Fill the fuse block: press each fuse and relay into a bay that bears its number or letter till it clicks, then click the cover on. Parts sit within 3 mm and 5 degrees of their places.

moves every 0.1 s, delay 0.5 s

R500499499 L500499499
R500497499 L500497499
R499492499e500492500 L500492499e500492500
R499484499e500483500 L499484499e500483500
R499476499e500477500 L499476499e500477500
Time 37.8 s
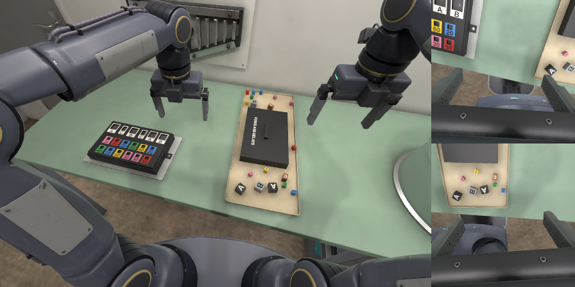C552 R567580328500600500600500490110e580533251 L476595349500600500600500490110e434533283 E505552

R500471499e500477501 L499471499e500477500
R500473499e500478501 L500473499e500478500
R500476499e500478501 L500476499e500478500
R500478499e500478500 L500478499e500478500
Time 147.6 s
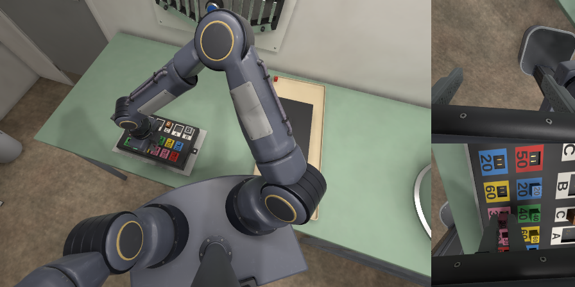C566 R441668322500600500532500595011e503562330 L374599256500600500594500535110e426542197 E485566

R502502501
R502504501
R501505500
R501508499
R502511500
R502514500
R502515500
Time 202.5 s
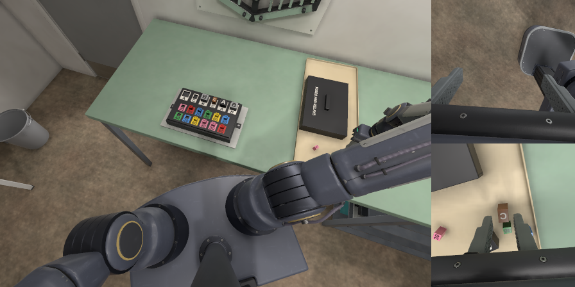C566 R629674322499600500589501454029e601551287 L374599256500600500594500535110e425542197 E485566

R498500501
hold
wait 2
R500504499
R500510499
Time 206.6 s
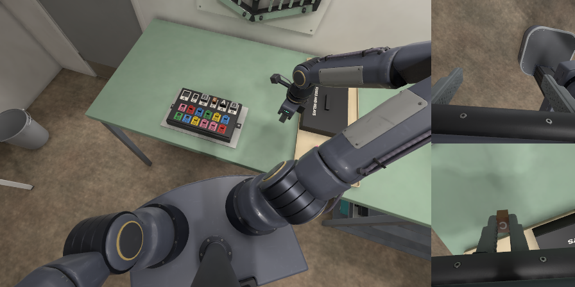C566 R560660350500600499552501585015e589547303 L374599256500600500594500535110e426542197 E485566

R437500525500462501500
R439499524501463501500
R440499524501462500500
R438500525501461500500
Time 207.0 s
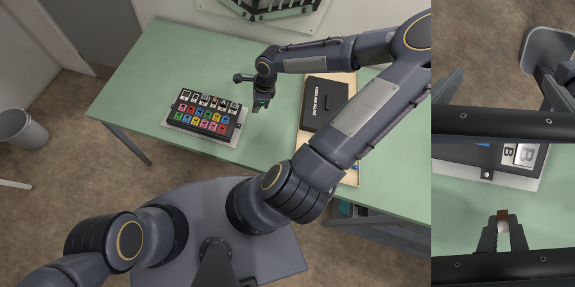C566 R534660361500600499499501600015e585557322 L374599256500600500594500535110e426542197 E485566

R439502525500462500500e451531526
R446506522500467501500
R459514516501474501500
R476517510501484501500
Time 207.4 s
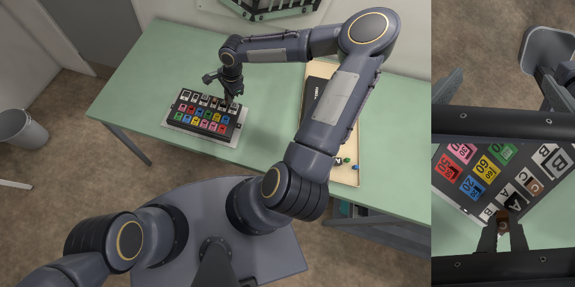C566 R508660371500600499447501585015e571569339 L374599256500600500594500535110e426542196 E485566

R491515504501493500500
R499509501
R501504500
R501500500500500501500
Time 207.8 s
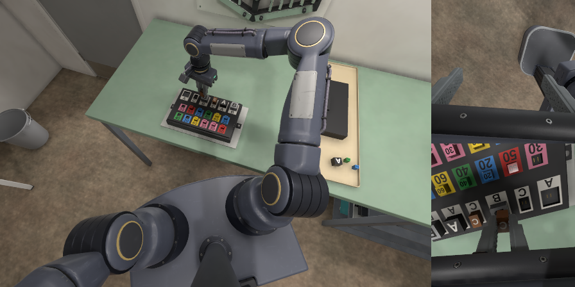C566 R483661382501600499411501546015e551582351 L374599256500600500594500535110e426542196 E485566

hold
hold
R502500499
R503501498
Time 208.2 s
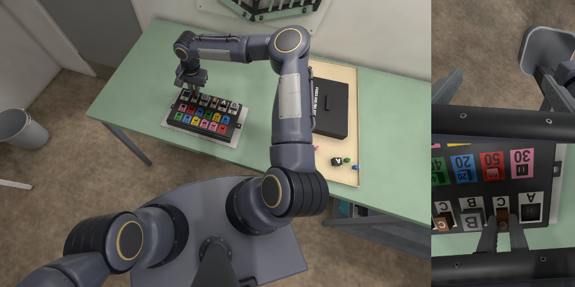C566 R476668384501600500405501532015e544587353 L374599255500600500594500535110e426542196 E485566

R503503499
R501504499
R501508499
R501511499
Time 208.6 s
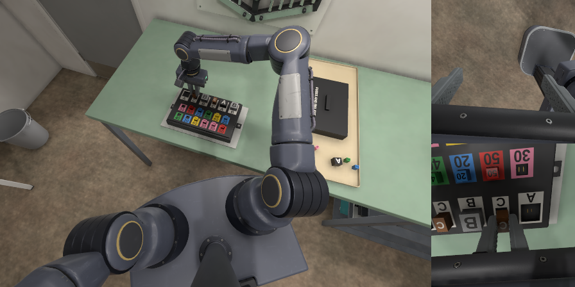C566 R476668384500600500405500532015e544587353 L374599256500600500594500535110e426542196 E485566

R501515499
R501519499
R501519499
R502515499
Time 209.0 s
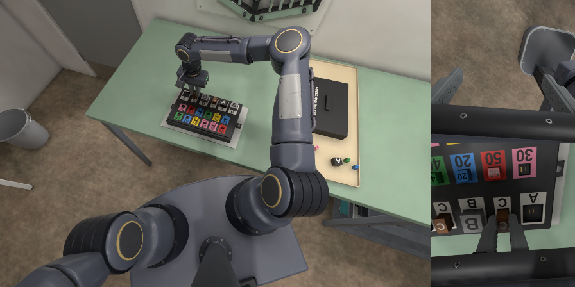C566 R477669384500600500405500532015e545588353 L374599256500600500594500535110e426542196 E485566

R502507499e501505501
R502499499e502501500
R501498499e501501500
R501497499
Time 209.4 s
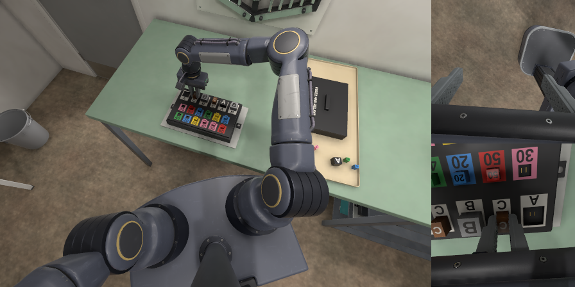C566 R476671385500600500405500532015e544589354 L374599256500600500594500535110e426542197 E485566

hold
hold
R501497499500500500513
hold
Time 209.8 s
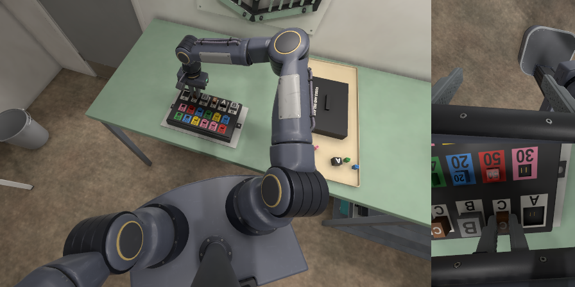C566 R477671384500600500405500532015e545589353 L374599256500600500594500535110e426542197 E485566

hold
hold
R501498499
R501486500
R502473499
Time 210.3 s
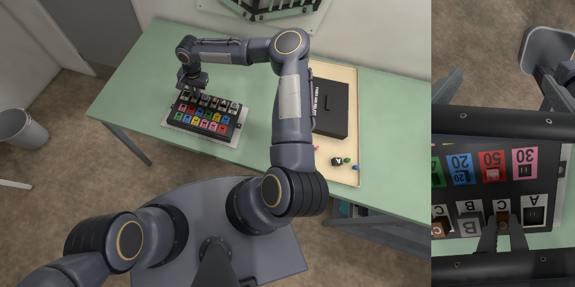C566 R477671384500600500405500532015e545589353 L374599255500600500594500535110e426542196 E485566

R511469495500502500500
R522475489500504500497
R540487482500507500500e538482489
R554497475500509500500e550482484
